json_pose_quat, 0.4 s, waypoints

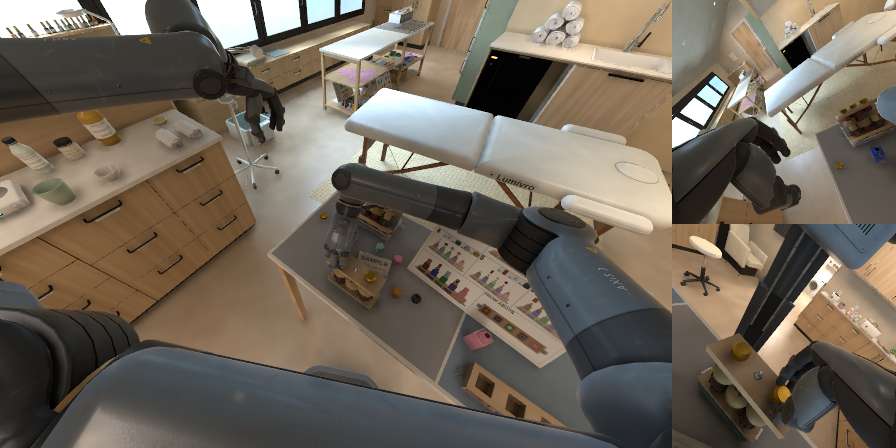R 427 44 1024, 0 -1 -100, -97 25 0, 23, tips 17 26 123, 25 65 125, 6 66 124, -13 40 67. L 580 252 1293, 0 0 -100, -97 24 0, 41, tips 17 -18 123, 26 -75 124, 6 -75 124, -13 -40 67. Base. Camera 123 13 1575, 60 10 -79, 17 -99 0
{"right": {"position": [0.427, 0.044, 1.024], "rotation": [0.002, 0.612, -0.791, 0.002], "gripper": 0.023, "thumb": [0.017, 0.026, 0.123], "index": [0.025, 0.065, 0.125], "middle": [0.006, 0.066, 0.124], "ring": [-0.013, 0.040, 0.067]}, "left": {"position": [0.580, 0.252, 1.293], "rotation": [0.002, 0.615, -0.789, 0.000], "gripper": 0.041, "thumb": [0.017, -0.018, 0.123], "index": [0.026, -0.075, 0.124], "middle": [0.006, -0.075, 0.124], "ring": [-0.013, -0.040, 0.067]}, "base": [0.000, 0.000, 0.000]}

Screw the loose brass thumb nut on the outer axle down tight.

{"right": {"position": [0.428, 0.044, 1.024], "rotation": [-0.001, 0.462, -0.887, 0.003], "gripper": 0.005, "thumb": [0.020, 0.053, 0.114], "index": [0.024, 0.053, 0.120], "middle": [0.006, 0.052, 0.119], "ring": [-0.013, 0.040, 0.061]}, "left": {"position": [0.580, 0.252, 1.292], "rotation": [0.002, 0.618, -0.786, 0.002], "index": [0.026, -0.076, 0.124], "middle": [0.006, -0.076, 0.124], "ring": [-0.013, -0.040, 0.066]}}
